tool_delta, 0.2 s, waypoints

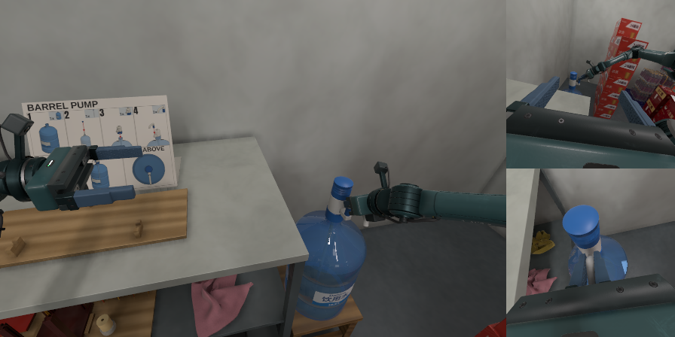R 285 481 514, -15 69 71, 98 -1 21, 13. L -206 232 330, 96 7 27, 26 1 -96, 110. Base. Camera 1353, 0 57 82, 100 0 0

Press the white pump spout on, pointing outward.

R501500498500499500511 L500500500 B500500500
